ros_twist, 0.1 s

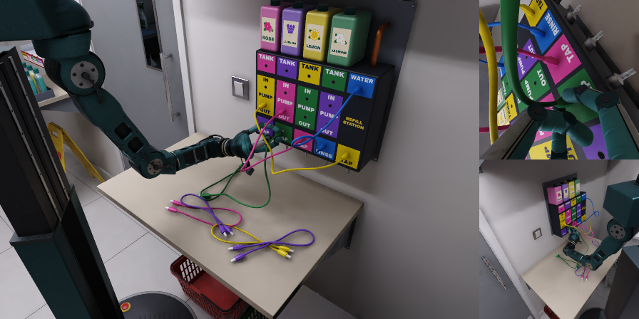R 608 124 1147, 96 -10 26, 15 96 -21, 23, tips 0 29 106, 12 7 149, -14 8 150. Base. Camera 338 -815 1713, 12 82 -56, 99 -16 -2

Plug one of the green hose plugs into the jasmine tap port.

twist: {linear: {x: 0.020, y: 0.012, z: -0.002}, angular: {x: 0.00, y: 0.07, z: 0.07}}
gripper: {position: 0.008}
thumb: {thumb_x: 0.000, thumb_y: 0.000, thumb_z: 0.000}
index: {index_x: 0.000, index_y: 0.000, index_z: 0.000}
middle: {middle_x: 0.000, middle_y: 0.000, middle_z: 0.000}
cmd_vel: {linear: {x: 0.000, y: 0.000}, angular: {z: 0.00}}
